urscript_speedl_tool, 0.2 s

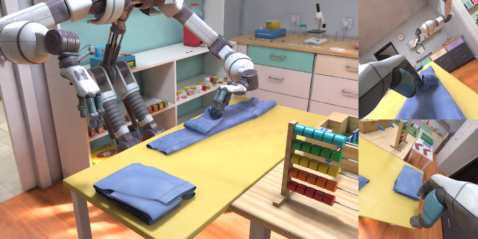R -299 431 1052, -7 100 6, 62 9 -78, 69, tips 21 14 153, 30 102 154, 6 103 155. L 163 584 1475, -42 77 -48, 51 63 58, 0, tips 21 -54 151, 29 -72 155, 6 -68 153. Base. Camera 635, -1 39 92, 100 2 0

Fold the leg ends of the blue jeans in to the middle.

speedl(in_tool([0.000, 0.000, 0.000, 0.00, 0.00, 0.00]), a=5) # right
rq_move(107) # right
set_thumb([0.000, 0.000, 0.000]) # right
set_index([0.000, 0.000, 0.000]) # right
set_middle([0.000, 0.000, 0.000]) # right
speedl(in_tool([-0.002, -0.002, -0.003, 0.00, 0.00, 0.00]), a=5) # left
rq_move(255) # left
set_thumb([-0.005, 0.022, 0.010]) # left
set_index([0.000, -0.017, 0.006]) # left
set_middle([-0.003, -0.012, 0.006]) # left
set_base([0.000, 0.000, 0.00])
